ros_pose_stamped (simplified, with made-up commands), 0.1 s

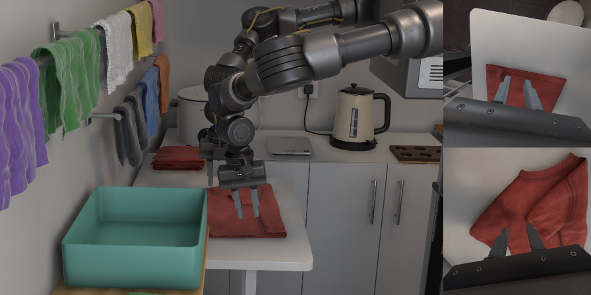R 549 -58 52, 0 0 -100, -100 5 0, 37. L 477 183 65, -17 0 -99, 98 -5 -17, 28. Base. Camera 534 1519 645, 1 -95 -30, -100 -1 1
right_pose: {position: {x: 0.5490, y: -0.0580, z: 0.0516}, orientation: {x: -0.691, y: 0.723, z: -0.001, w: 0.001}}
right_gripper: {position: 0.0371}
left_pose: {position: {x: 0.4772, y: 0.1828, z: 0.0651}, orientation: {x: -0.722, y: -0.687, z: 0.061, w: 0.059}}
left_gripper: {position: 0.0283}
base: {forward: 0.0000, left: 0.0000, turn_left: 0.000}

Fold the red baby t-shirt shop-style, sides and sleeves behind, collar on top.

right_pose: {position: {x: 0.5487, y: -0.0579, z: 0.0511}, orientation: {x: -0.691, y: 0.723, z: -0.001, w: 0.001}}
left_pose: {position: {x: 0.4772, y: 0.1829, z: 0.0650}, orientation: {x: -0.722, y: -0.687, z: 0.061, w: 0.059}}
base: {forward: 0.0018, left: 0.0000, turn_left: 0.000}
